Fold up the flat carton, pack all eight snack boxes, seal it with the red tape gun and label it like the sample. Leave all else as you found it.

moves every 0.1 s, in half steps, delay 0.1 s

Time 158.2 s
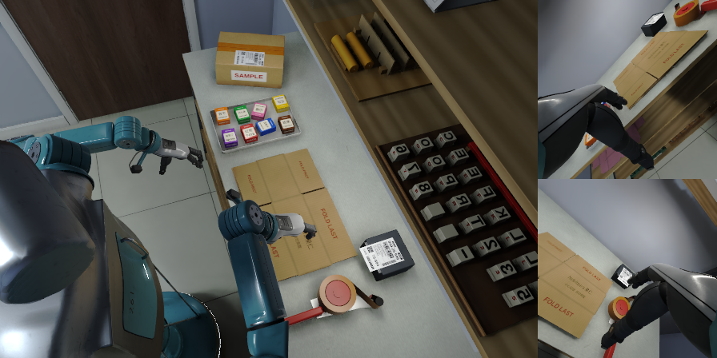C560 R514713338500600500597500526096t515488623i521606624m504606625e501673259 L438750408500600500403500474096t515512623i521394624m504394625e344709391

hold
B502504501
B506515503
B512528506
B518541509
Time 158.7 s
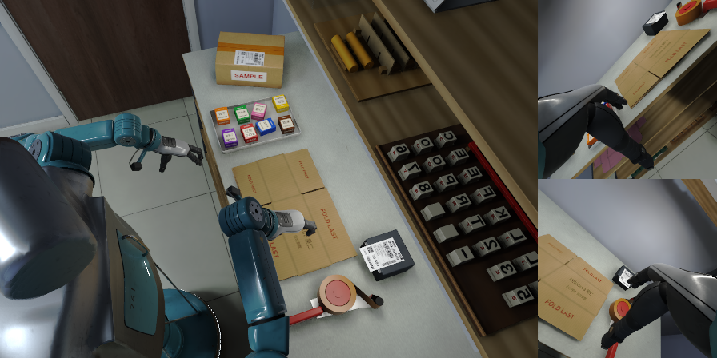C560 R515712344500600501596500527096t515488623i521606624m504606625e503673266 L438750414500600501404500473096t515512623i521394624m504394625e344709397

B522549511
B523552512
B522551511
B519545510
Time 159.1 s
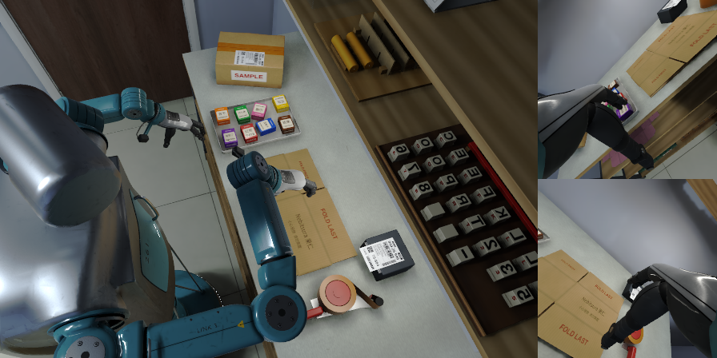C560 R517713373500600500595500530096t515488623i521606624m504606625e507673294 L438751440500600500405500470096t515512623i521394624m504394625e344709418

B515535508
B510521505
B504508501
hold
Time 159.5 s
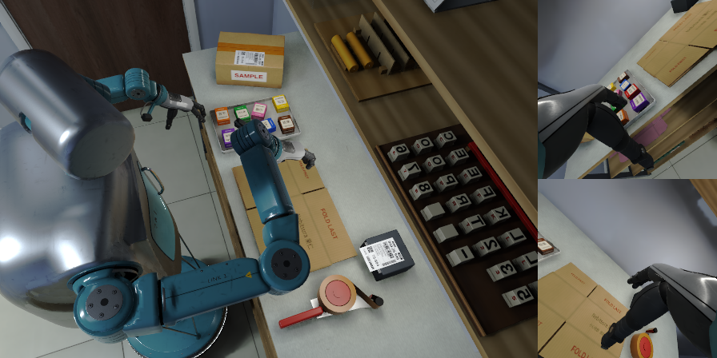C560 R517713387500600500595500532096t515488623i521606624m504606625e509673307 L437751452500600500405500469096t515512623i521394624m504394625e344709429

hold
hold
hold
hold
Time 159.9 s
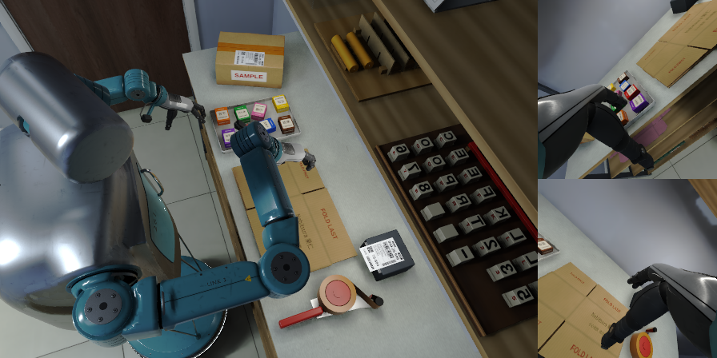C560 R517713386500600500595500532096t515488623i521606624m504606625e509673306 L437751451500600500405500469096t515512623i521394624m504394625e344709429

hold
hold
hold
R509528478503478500500t500503501i500497501m500497500 L537510498t500497501i500503501m500503500
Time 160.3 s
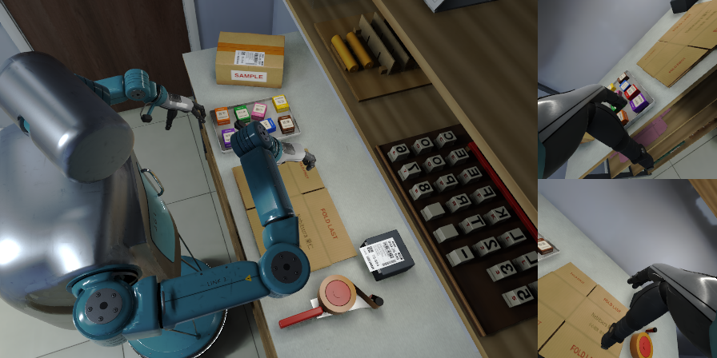C560 R517713386500600500595500532096t515488623i521606624m504606625e509673306 L437750451500600500405500469096t515512623i521394624m504394625e344709429

R516556453506454497500t500508501i500492501m500491500 L573520494500498500500t500492501i500508501m500509500
R524572438507444495500t500512501i500489501m500488500 L593524493t500489501i500511501m500512500
R523570439508444497500t500512500i500488500m500488500 L592524494501496501500t500488500i500512500m500512500
R520568442507444498500t500511500i500489500m500488500 L589526495t500489500i500511500m500512500
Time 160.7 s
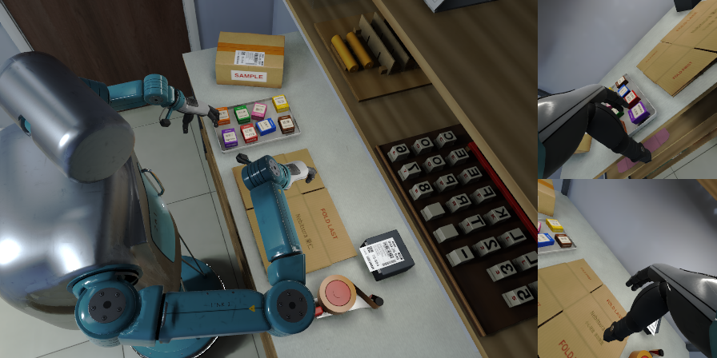C560 R521726375502600505577496563080t515499624i521594626m504595625e510681284 L454755450499600500406499467081t515501624i521406626m504405625e360719437

R520568442507444498500t500512500i500489500m500488500e484516396 L587526493501498499500t500488500i500511500m500512500
R521570441507442498500t500514500i500488500m500488500 L590524493501498499500t500490500i500506500m500504500
R523568442507442498500t500504500i500499500m500499500 L589524495t500498500i500501500m500501500
R520566445507446498500t501516498i500491499m500496499 L585524493500498500500t500498500i500501500m500501500
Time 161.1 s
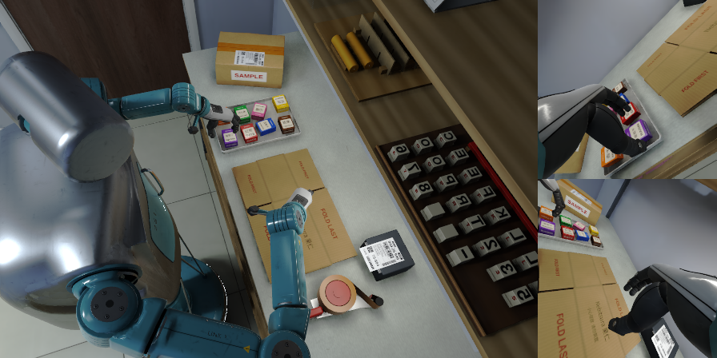C560 R525740363500600509545491589055t515513624i521582626m504582625e507684265 L473761449499600501406500465061t515490624i521415625m504414625e379727439

R518562451508450497500t500502500i500497500m500496500e491488465 L579522494500496500500t501485499i500511499m500507499
R518556454507454495500t500503500i500495500m500495500e496490480 L573520494t500498500i500503500m500503500
R522548458507458495500t500501500i500498500m500499500e492514488 L569518495500498497500
R521548459506458497500t501515498i500490499m500497500e481552491 L566518496t499507500
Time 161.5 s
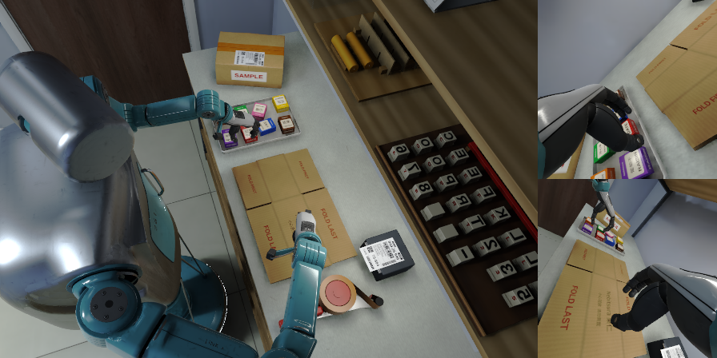C560 R529752353499599514513486598047t515517624i521578625m504579625e505684259 L489765448499600501407499464052t516485624i521419625m504418625e395731437

R518556454506452497500t500499500i500499500m500499500e473574500 L572520495501498499500i500498500
R517566448506446497500i500502500 L578526495
R518572454506450497500t499491501 L566538496500498500500
R518576465506460497500 L544550497500498500500
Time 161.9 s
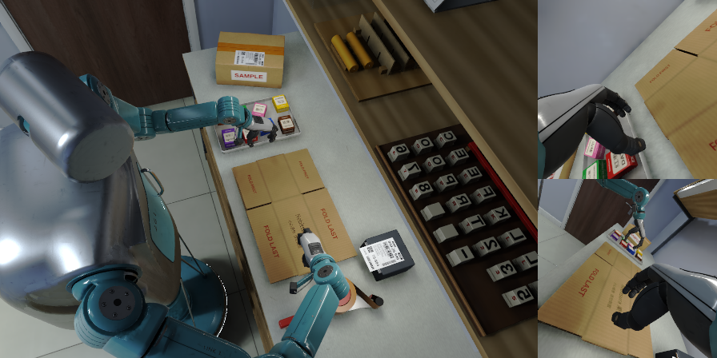C560 R533765343494598517479482596045t515518624i521577625m504578625e501698263 L504771447499600501407499462057t515489624i521417625m504417625e410732433

R513570480504478498500 L520552499
R508560494501492499500 L506544500
R504536498 L500528500
R503514500
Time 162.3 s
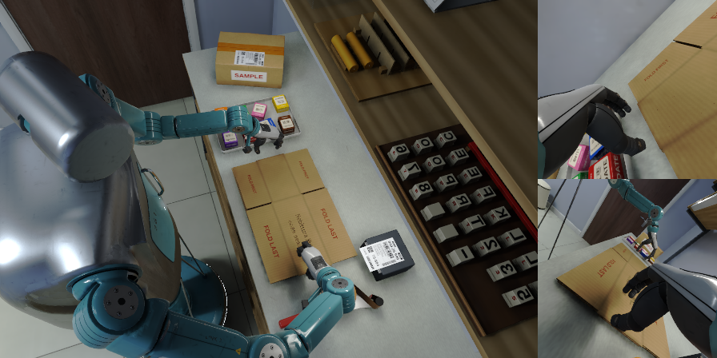C560 R535777341493598519469480593047t515516624i521578625m504578625e499705271 L507780447499600501408500462057t515489624i521417625m504417625e412733431

hold
hold
R500516500 L500512500
R500530500 L501524499
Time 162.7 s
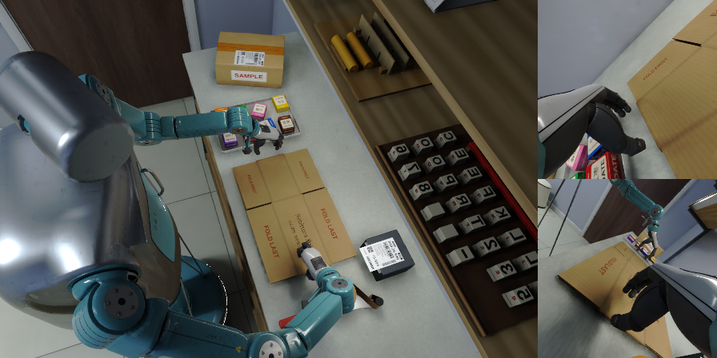C560 R535779341494598518469481593047t515516624i521578625m504578625e499705272 L506781447499600501408500462057t515489624i521417625m504417625e412733431

R500532500 L501526499
R501524501 L501518499
R499514504 L501512499
R496504507 L501506496
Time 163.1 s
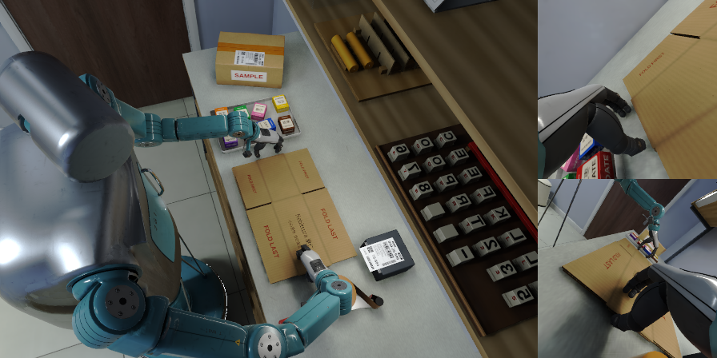C560 R535784341494598518469481593047t515516624i521578625m504578625e498708276 L507785446499600501408500462057t515489624i521417625m504417625e413733430

R495504514 L503502494
R492504520
R494504516 L501502499
hold
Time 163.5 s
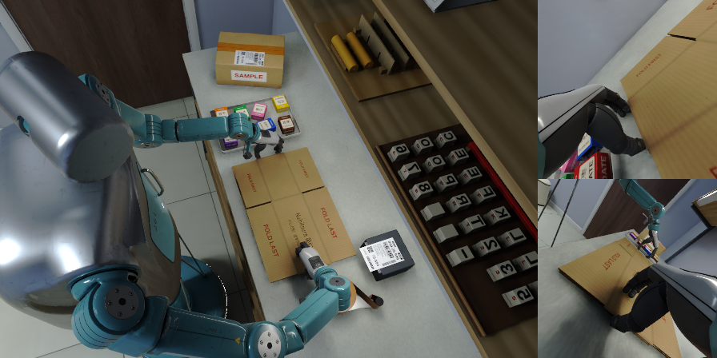C560 R535784344494598518469481593050t515513624i521578625m504578625e498708277 L507786446499600501408500462057t515489624i521417625m504417625e413733429

Rt500504500 Li500499500
Rt500505500
R497504503 Lt501500500
R497500503504500501500
R497496503t500508500i500497500m500498500
R497490506506500503500t501512499i500493500m500497500
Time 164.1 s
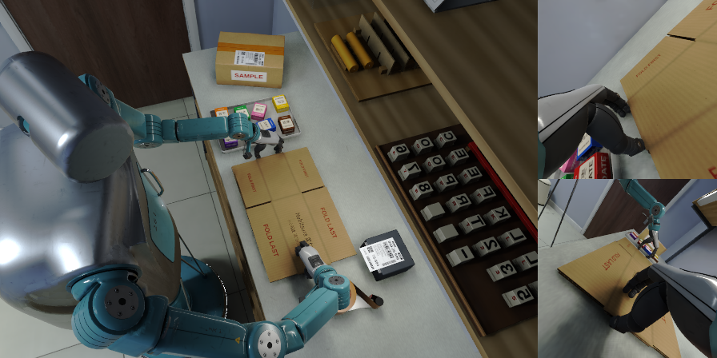C560 R534783344494598518469481593050t515513624i521578625m504578625e498708277 L507786446500600501408500462057t515489624i521417625m504417625e413733429

R497482506507500501500t501515498i500492499m500496499
R497474506509500502500t500502500i500503500m500501500e505490486 Li501499500
R498470509510498504500 Lt503501501
R498464511510498504500 L501502496499500499500
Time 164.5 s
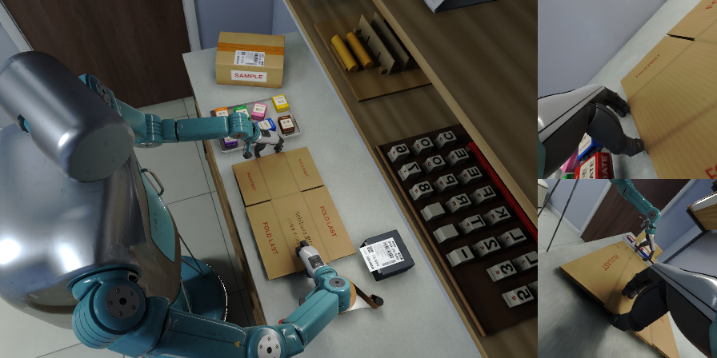C560 R534780344493597523470476592044t516515625i521573625m504576625e499707274 L507786446499600502408500462057t513489624i520417625m504417625e413733429

R496460510510500504500 L501502496496500499500m500501500
R496454510513500504500 L500502497491500498500t504501500i501500500
R496452513514500505500t500507499 L500502497490500496500
R495452514514500505500t500509499 L500502497488500495500
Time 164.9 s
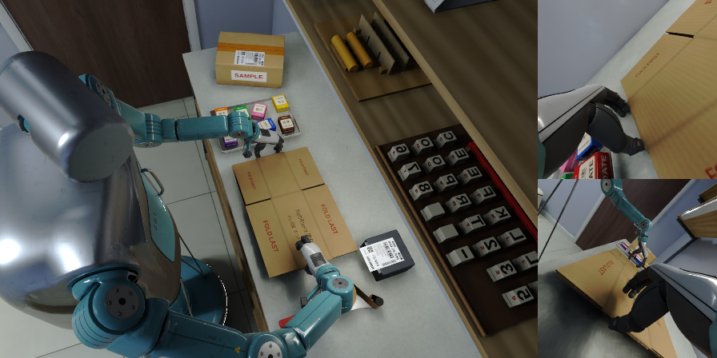C560 R534772346490595530470469590053t515509625i521578625m504577625e499705270 L507785446501600498408500462057t514489625i521416625m504417625e412733430

R494452519514500505500t500511499 L500502497487502494500
R492452520514500505500t500514499 L500502497484502494500t505501500i502501500
R492452520513498504500t500516499 L500500497483500495500m499499500
R492468517509498502500t500518499 L501500493487500496500m499499501
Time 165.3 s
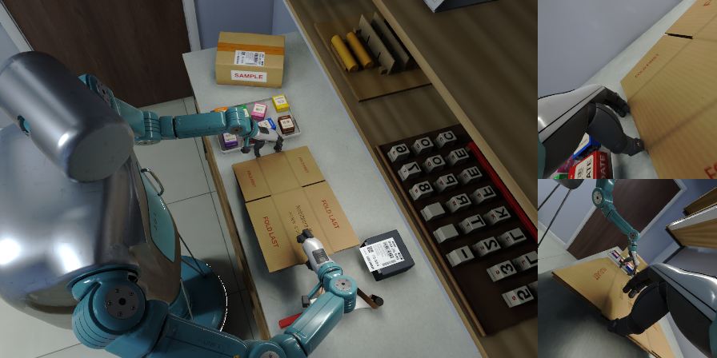C560 R533762348488592538472460587056t515507624i521578625m504577625e499704267 L507785447505599490407501462057t513489624i520416625m505418625e411732432

Rt500520498 Lt506502500
Rt500521498 L502502489
Rt501523498 Lt507502500i503502500
Rt501523498
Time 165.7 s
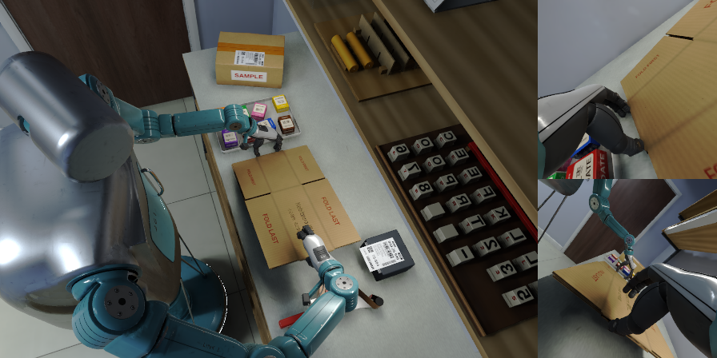C560 R533759348487591539472459587054t515509624i521578625m504577625e499703266 L507785447506599487408501462057t513489624i520416625m504418625e410732432

Rt501524497 Lm499498501
Rt501523497 Lt508501500
Lm500498501
Rt500511498
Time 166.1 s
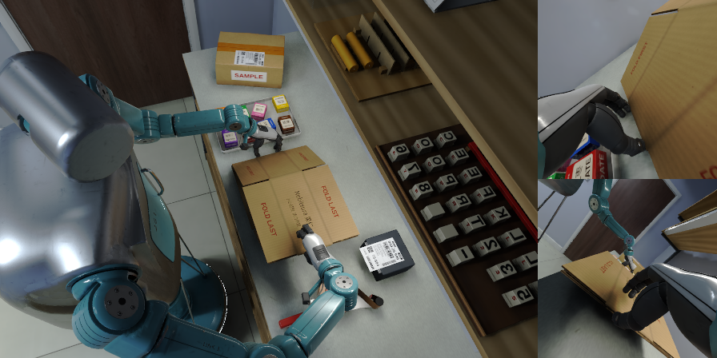C560 R533759349487591539471459586040t515523623i521578625m504577625e499703267 L507785447506599487408501462057t516490624i522418625m503417625e410732432

Rt500508499
R496496507t500506500 L504502487493500499500
R499482501t500504500e505488491 L509502476481500494500m501498500
R501470496t500503500 L512500460471500490500t505500500i501500500
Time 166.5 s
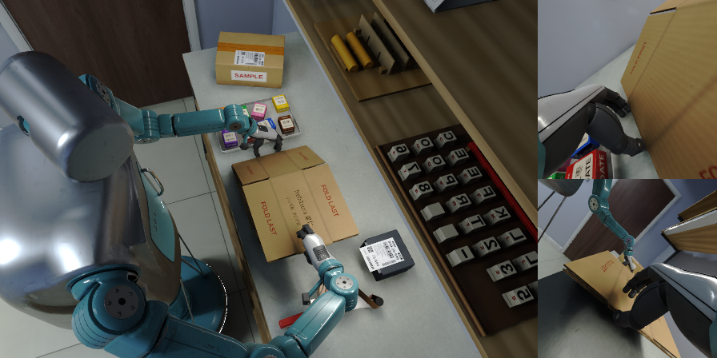C560 R533758349487591539471458586040t515523624i521578625m504577625e499702265 L507785446507599484408501462058t516490624i522418625m503417626e410732432

R504464490t500503500 L516500447470502489500t505500501
R502466486t500502500 L517502440470502489500
R501468487t500502500 L521502435470500489500i500500501
R501472490t501502500 L522502431471500490500m500500501
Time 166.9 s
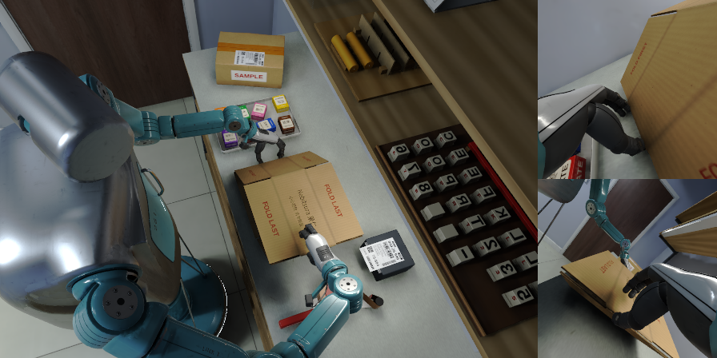C560 R534751345487591540471459586043t515519624i521578625m504577625e500698261 L510784437515592465408500462058t516490625i522417625m504416625e410733430

R502476491 L522502428474500490500
R500480494t501504500 L522502428476502491500t503499500i501501500
R497486500 L522504428480502492500t502493499i501505499m500502499
R495494509 L522504434484500494500t502487499i501509499m500504499
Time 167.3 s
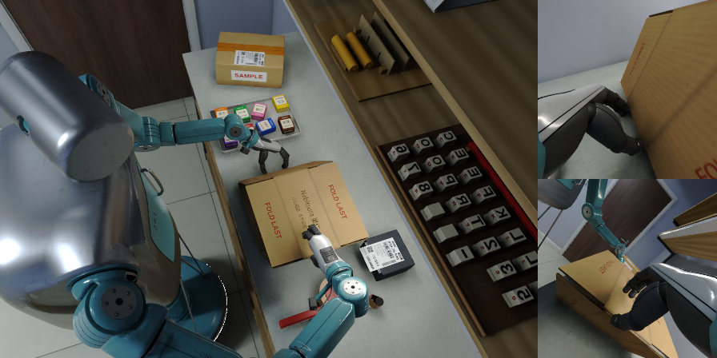C560 R535744343488591539471459587046t515517625i521578625m504577625e500696258 L514784425521584450408500462057t514488625i520416626m504416626e412735425

R490502523 L517504443486500495500t503487499i501511499m500505499
R487498535t500503499 L509502470490500496500t501494499i500505499
R484504545t500502499e508500521 L505500480t502501500i501501500m500500501
R482510546 L494492492t502504500i501499500
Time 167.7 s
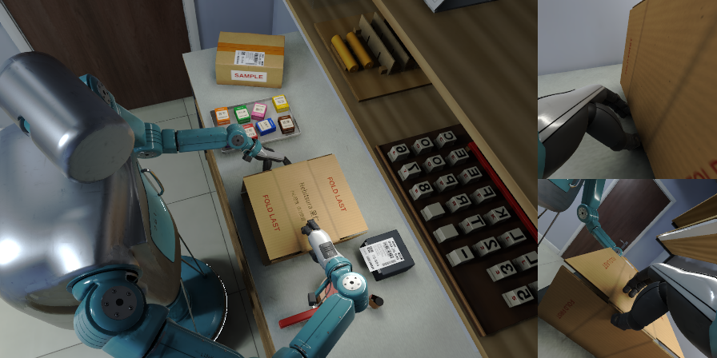C560 R533742348487590541471457586046t515518624i521578625m504579625e501696261 L517784417524579444408500461042t514478624i519422625m505421624e413736422

R489514533t500501500i500499500 L465466512t502507501i502498501m500497501
R492516517i500498500m500496501 L432444524504506498500t501511501i502495500m500495500
R495514509 L404438513518514492500t501511501i501494500m500494500
R495510509t499500500i500498500 L389448494535524486500t500508500i500494500e379492520
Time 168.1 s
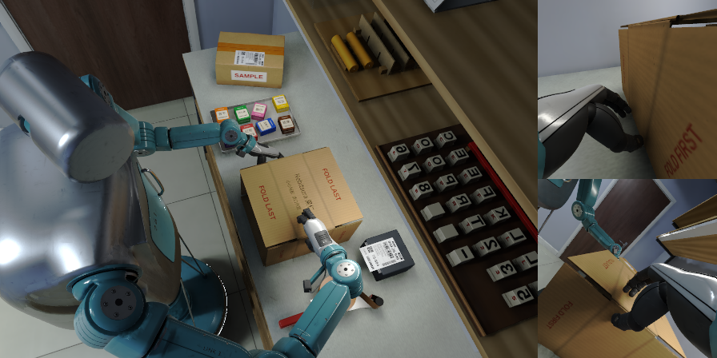C560 R531742354487590541471457585047t515518624i521579625m504581625e501696263 L507777419523580445407502463054t515487624i521418625m504417625e399736426

R496510510m500495500 L384456476547532481500e372480516
R494510513t500499500 L384462470556538478500t500494500i500505500m500505500e372466519
R492512517m500494500 L387464467557540476500t500487500i500512500m500511500e376452520
R491512522 L395468467557540476500m500512500e388444519
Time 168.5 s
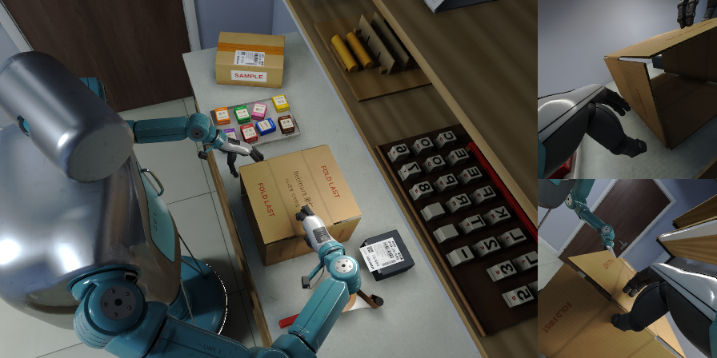C560 R530742357487590541471456585047t515517624i521578625m504580625e502697265 L483768415526592470404524490058t515490625i521416625m504416625e372730429

R489514530m500493500 L419472467558540477500t500494500e413448515
R486518539 L445478469558540477500t501490498i500507499m500504499e443458513
R482526549t500500501m500492500 L472484469558540477500t500499500i500503500m500502500e468474511
R480532558 L489486471558540477500t500497500i500504500m500502500e486484512
